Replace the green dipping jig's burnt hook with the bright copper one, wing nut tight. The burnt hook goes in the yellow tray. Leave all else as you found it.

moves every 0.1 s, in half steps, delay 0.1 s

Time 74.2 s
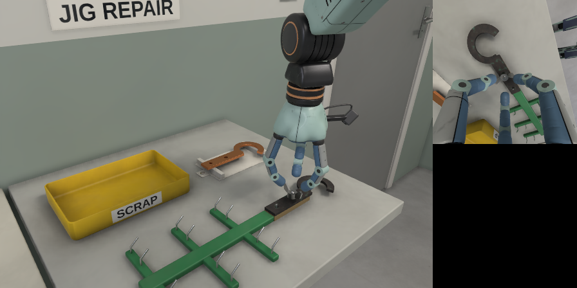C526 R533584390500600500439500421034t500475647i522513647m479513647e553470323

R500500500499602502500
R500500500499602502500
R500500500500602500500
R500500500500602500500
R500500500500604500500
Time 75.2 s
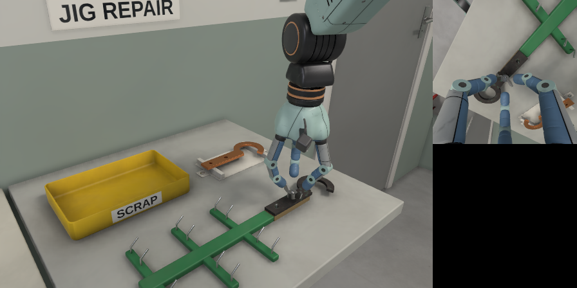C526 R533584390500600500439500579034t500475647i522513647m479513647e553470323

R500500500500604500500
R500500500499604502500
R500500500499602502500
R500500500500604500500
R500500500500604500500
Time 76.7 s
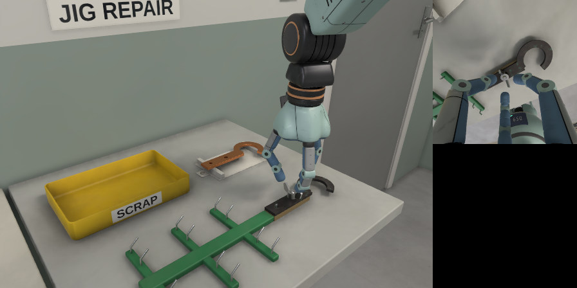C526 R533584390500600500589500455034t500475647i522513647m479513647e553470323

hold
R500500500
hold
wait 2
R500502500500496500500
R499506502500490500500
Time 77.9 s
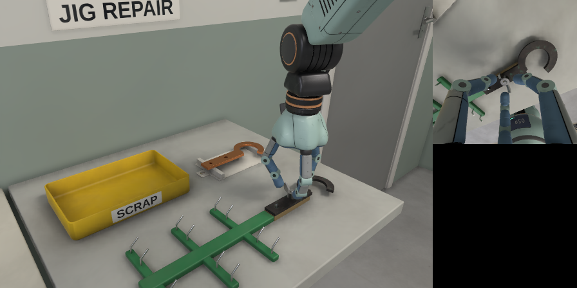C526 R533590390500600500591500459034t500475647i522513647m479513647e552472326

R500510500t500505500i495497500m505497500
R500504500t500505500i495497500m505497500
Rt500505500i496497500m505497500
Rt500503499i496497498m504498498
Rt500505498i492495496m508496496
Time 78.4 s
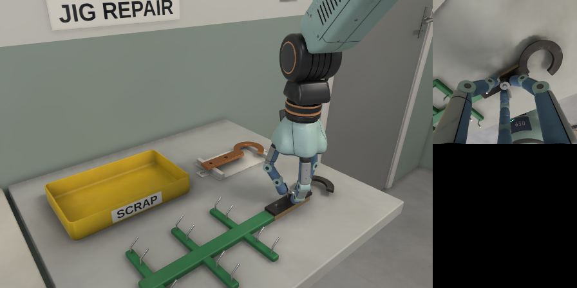C526 R533592390500600500591500459019t500483647i515508647m484508647e552473327

R502500501500498500500t500503498i495497497m505498497
R502500501500484500500m505498498
R500500500500464500500t500504498i495497497m506498497
R500500500501434498500i494497497m507499497
R500500500501406498500i494496497
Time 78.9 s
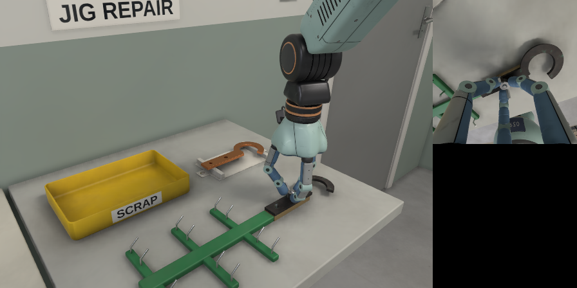C526 R533592390500600500597500477015t500485645i513508646m485506646e552473327

R500498500500392500500m508500498
R502498501500390500500t500504499
R502500501500390500500t500505498i492495496m509499497
R500500500500392500500t500506498i491494496m510499496
R499500502500390500500t500506497i490494495m511499495
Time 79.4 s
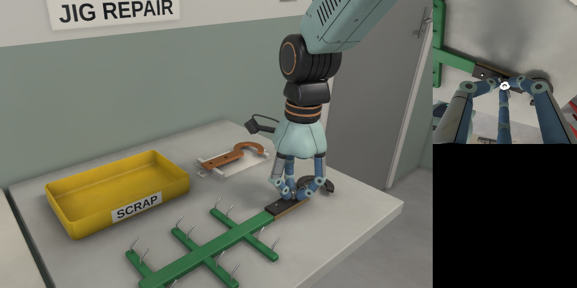C526 R533592390500600500564500577014t500485646i513507646m486506646e552473327

R499500502500390500500
R500500500500388500500i492495495m510500496
R500500500500390500500i491494495m511499496
R500500500500392500500
R499500502500392500500
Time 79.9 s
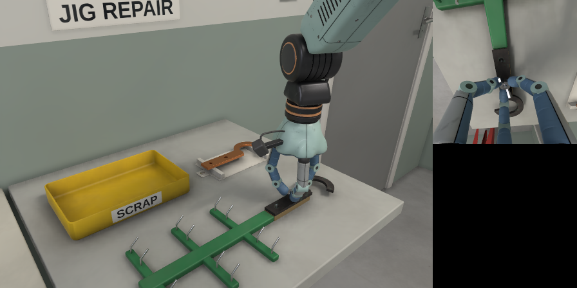C526 R533592390500600500467500594013t500486645i513507646m487506646e552473327

R499500502500390500500t500504498i491495495m509500496
R500500500500390500500t500505498i490495495m510499496
R500500500501392498500
R500500500501390498500
R500500500500390500500
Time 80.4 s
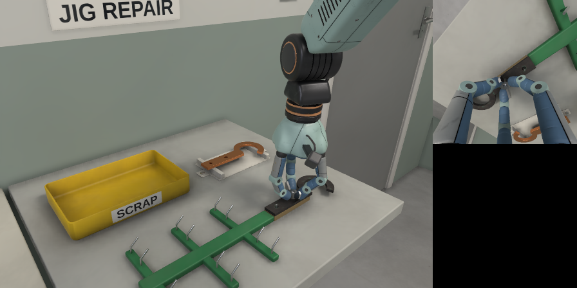C526 R533592390500600500405500531013t500485645i513507646m487506646e552473327

R500500500500392500500
R500500500500390500500t500504498i491495495m510500496
R500500500500390500500t500505497i490494494m511500495
R500500500500388500500t500504498i491495495m510500496
R500500500501390498500t500505498i490494494m511499495
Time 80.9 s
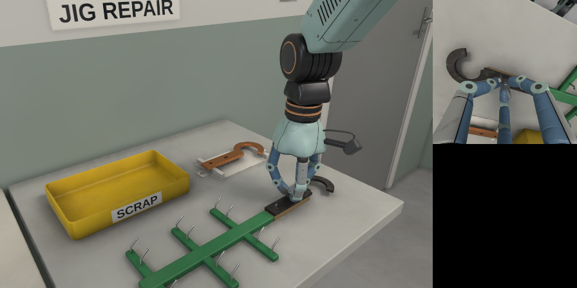C526 R533592390500600499431499428013t500486645i513507646m487507646e552473327

R500500500501388498500t500504499i490495495m510500496
R500500500500396500500t500505498i489494494m511499495
R500500500500422500500
R501500498500450500500t500503498i492495496m508499497
R501500498500474500500t500501500i497498499m503500499
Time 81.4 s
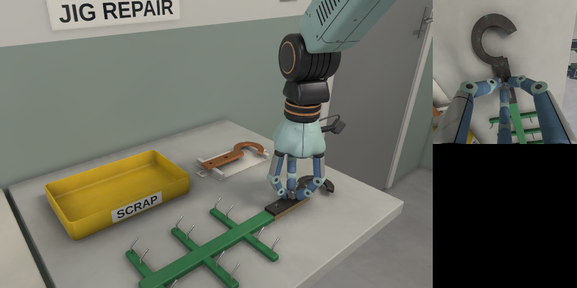C526 R533592390500600500505500400013t500486645i513507646m487507646e552473327

R500498500t500499500i501501500m499501500
R500492500t500497500i503502500m497502500
R500486500t500495500i504503500m496503500
R501480498t500491500i507504500m493506500
R501476498500502500500t500493501
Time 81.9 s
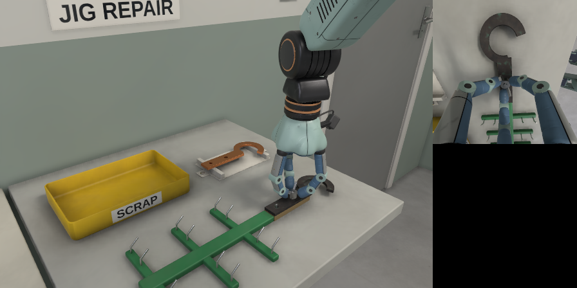C526 R533589390500600500509500400024t500480646i517510646m482509646e552472325

R502474501500516500500t500495501
R501476503500536500500
R499486502500564500500
R500496500500590500500
R500500500500598500500
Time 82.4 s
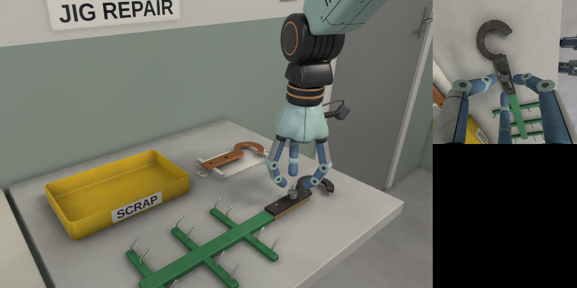C526 R533584390500600500464500407034t500475647i521512646m478513646e553470323

R500500500500602500500
R498500499499604502500
R500500500499604502500
R500500500500604500500
R500500500500604500500
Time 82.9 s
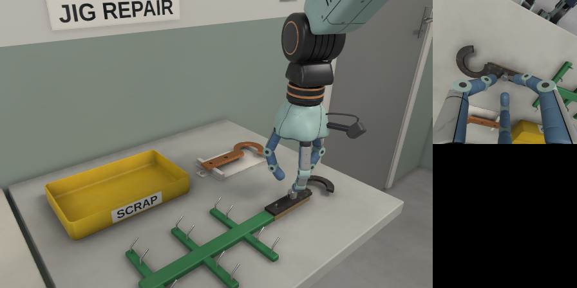C526 R533584390500600500406500467034t500475647i522512646m478513646e553470323

R500500500500604500500
R500500500500602500500
R500500500500602500500
R500500500500602500500
R500500500499602502500
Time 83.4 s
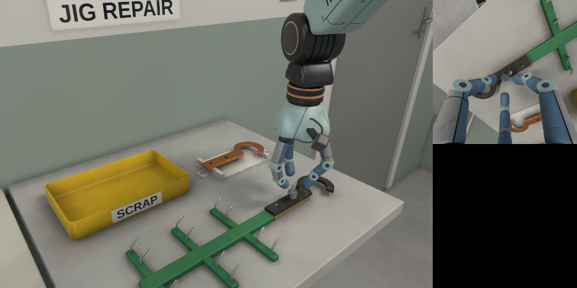C526 R533584390500600500420500559034t500475647i522512646m478513646e553470323

R500500500499602502500
R500500500500604500500
R500500500500602500500
R500500500500600500500
R500500500500602500500
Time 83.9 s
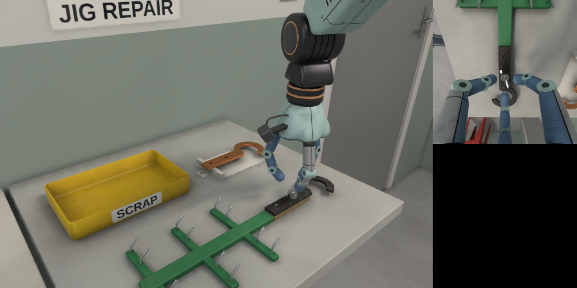C526 R533584390500600500502500600034t500475647i522512646m478513646e553470323

R500500500500604500500
R500500500499604502500
R500500500499604502500
R500500500500602500500
R500500500500602500500
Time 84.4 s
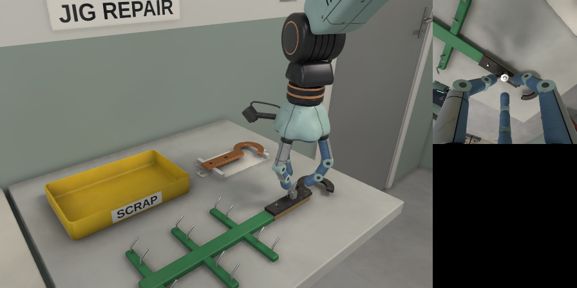C526 R533584390500600500588500547034t500475647i522512646m478513646e553470323

R500500500500604500500
R500500500500602500500
R500500500500598500500
R500500500500576500500
R500500500500550500500
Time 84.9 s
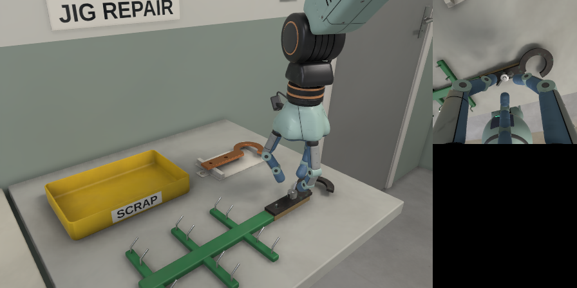C526 R533584390500600500592500462034t500475647i522512646m478513646e553470323

R500500500500526500500
hold
hold
R499504502
R499510502
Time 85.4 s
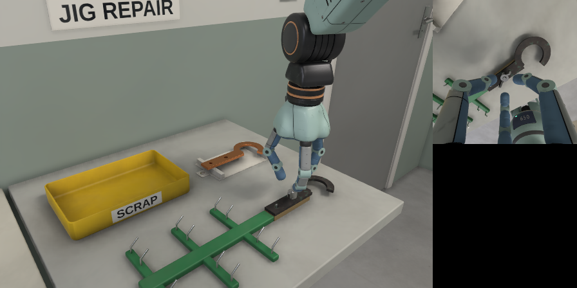C526 R533585390500600500587500451034t500475647i522512646m478513646e553471323

R499518502
R500524500
R500524500
R500522500t500505500i496497500m504498500
R500516500i492495500m509495500
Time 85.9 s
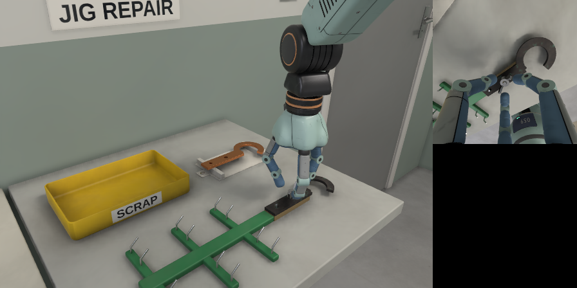C526 R533590391500600500587500451034t500475647i522512646m478513646e552472326

R500510500t500505500i496498500
Rt500505500i496498500m503498500
Rt500501500i499499500
Rt500503499i495497498m503498498
Rt500505497i491494495m508495496
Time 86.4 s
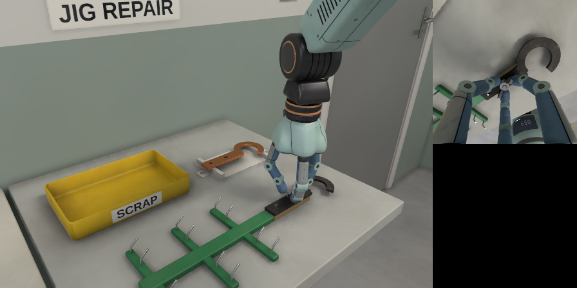C526 R533591391500600500587500451021t500482646i516510647m484510646e552473327

R498500499500496500500t500507496i489493494m510494495
R498500499500484500500
R500498500500466500500t500506498i493494497m508495496
R500498500500436500500m508495496
R500500500500410500500i494494497
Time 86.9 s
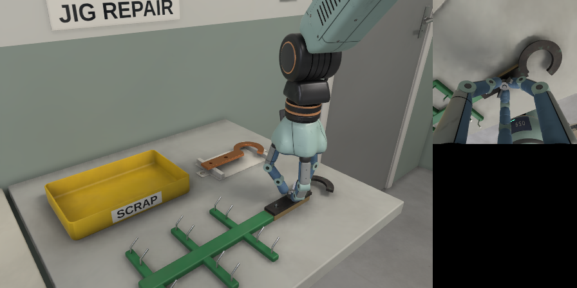C526 R533591390500600500597500477014t500485645i511508645m487508645e552473327

R500500500500400500500
R500500500500396500500t500506497
R500500500500396500500
R500500500500398500500
R500500500500398500500
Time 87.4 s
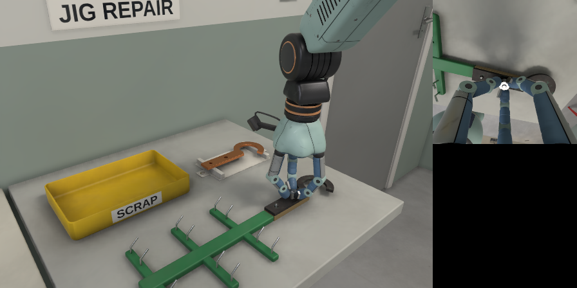C526 R533591391500600500575500566013t500484645i511508645m487507645e552473327

R500500500500396500500
R500500500500396500500
R500500500500398500500
R501500498500398500500
R503500499501396498500i495493496
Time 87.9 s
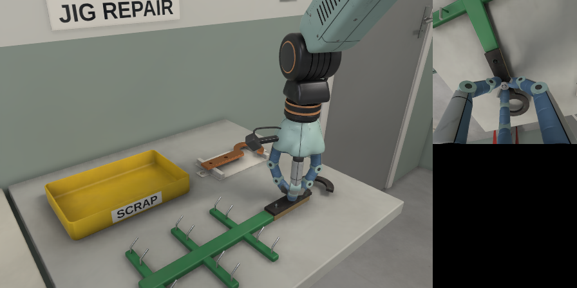C526 R533591390500600500499500600013t500484645i511508645m487507645e552473327

R502500501501396498500t500505497i497494497m506497497
R500500500500396500500t500506497i495493496m506496497
R500500500500396500500
R502500501500396500500t500505498i496495498m505497498
R502500501500398500500t500506498i495494497m506496497
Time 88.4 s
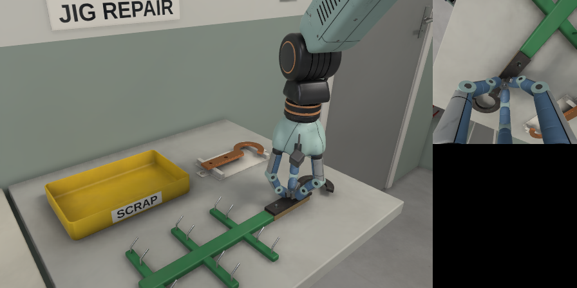C526 R533591390500600500417500555014t500484645i512507645m488507645e552473327

R502500501500396500500t500507497i494493496
R502500501501398498500
R502500501501396498500m506495496
R502500501500396500500
R502500501500396500500
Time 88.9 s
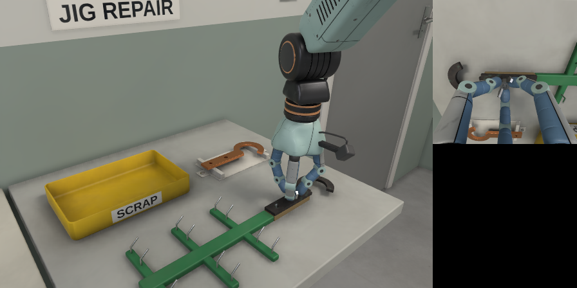C526 R533591390500600500411500454013t500485645i512508645m488508645e552473327

R501500503502396501500
R501500503502398501500
R501500503500398500500
R499500502501402498500
R499500502500422500500
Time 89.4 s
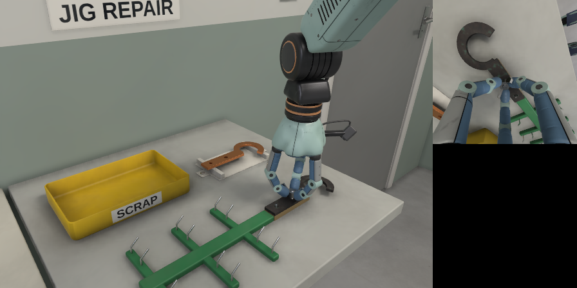C526 R533591390500600500486500401013t500485645i512508645m488507645e552473327

R499500502500450500500t500505498i496494497m505496497
R499500502500476500500t500502499i499498499m502499499
R500496500t500499500i501501500m499501500
R500492500t500497500i503501500m497502500
R500488500t500495500i504502500m496502500
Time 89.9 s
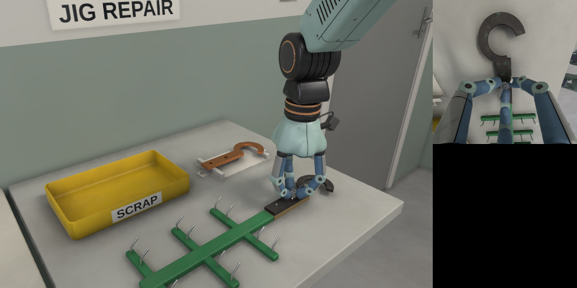C526 R533591390500600499509499400016t500483645i513509645m487508645e552473327

R500480500t500493501i508503501m493503501
R500474500500502500500t500494501i508503501m494503501
R500474500502516501500t500496501i506502501
R500478500500534500500m497502501
R500486500500564500500
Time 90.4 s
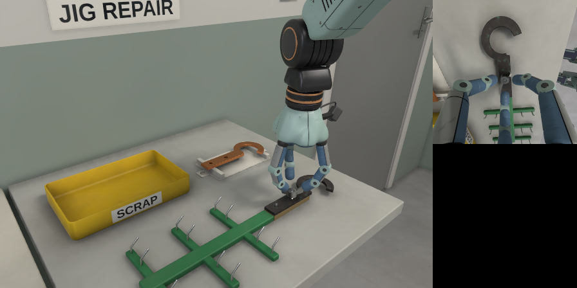C526 R533585390500600500497500400032t500476646i522512646m479512646e553471323

R499496502500590500500t500499500
R500500500500600500500
R500500500500602500500
R500500500499602502500
R500500500499604502500
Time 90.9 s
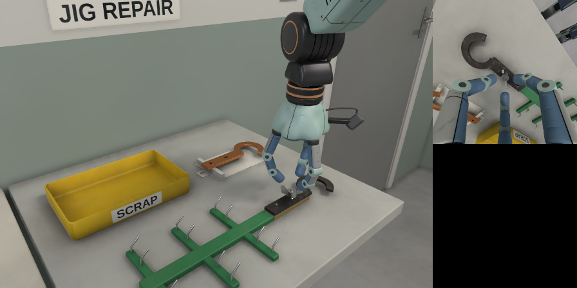C526 R533584390500600500420500440034t500475646i522512646m479513647e553470323

R500500500500604500500
R500500500500602500500
R500500500499602502500
R500500500499602502500
R500500500498604499500
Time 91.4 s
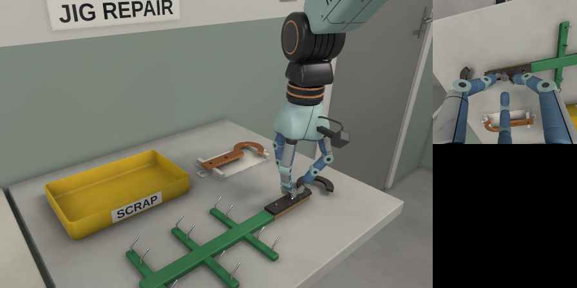C526 R533584390499600500403499524034t500475646i522512646m479513647e553470323

R500500500498602499500
R500500500500602500500
R500500500500604500500
R500500500500604500500
R500500500500604500500
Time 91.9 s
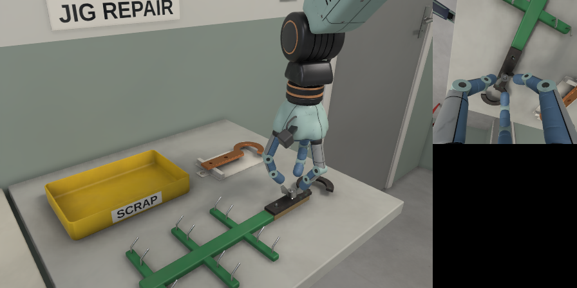C526 R533584390500600500474500596034t500475646i522512646m478513647e553470323

R500500500500602500500
R500500500500602500500
R500500500502602501500
R500500500502604501500
R500500500499602502500
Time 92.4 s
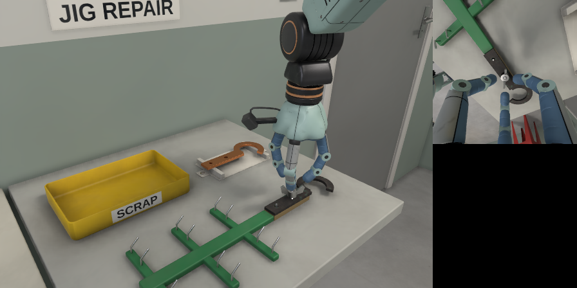C526 R533584390500600500564499577034t500475646i522512646m478513647e553470323

R500500500499604502500
R500500500500602500500
R500500500500602500500
R500500500500602500500
R500500500500598500500
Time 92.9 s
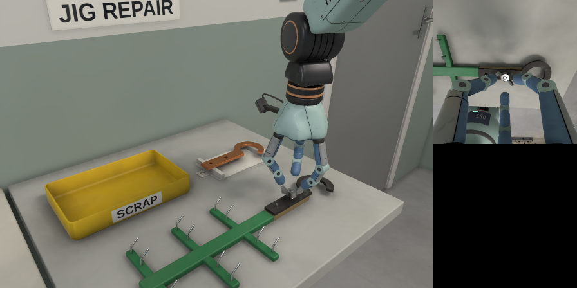C526 R533584390500600500600500491034t500475646i522512646m479513647e553470323

R500500500500576500500
R500500500500548500500
R500500500500526500500
hold
hold
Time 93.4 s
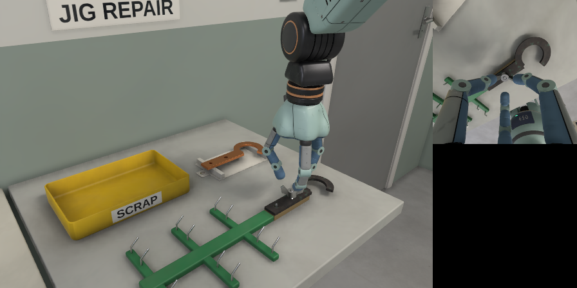C526 R533584390500600500587500451034t500475646i522512646m479513647e553470323

R500506500
R499512502500498500500
R499518502
R499524502
R500526500
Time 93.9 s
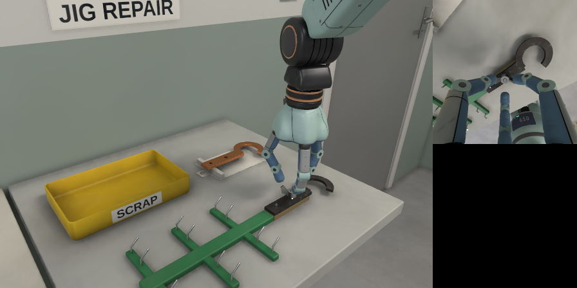C526 R533587391500600500588500452034t500475646i522512646m479513647e553472325

R500524500t500506500i496498500m504497500
R500516500t500510500i492495500
R500510500t500505500m504497500
Rt500505500i496498500m505497500
Ri497499500m505498500
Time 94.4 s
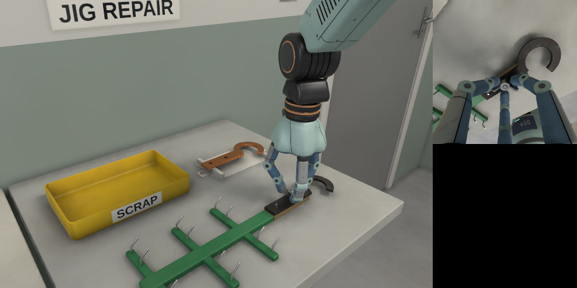C526 R533592391500600500588500452021t500482646i515509646m482510647e552473327

Rt500503499i497499498m504498498
Rt500501500i499500500m501500500
Rt500503499i496498498m505497498
Rt500506498i493496497m509495496
Rt500508496i490494495m512493494
Rt500506497i492496496m509495495
Rt500504498i495498498m507497497
Rt500503499m506497497
hold
R500500500500496500500
R500500500500484500500
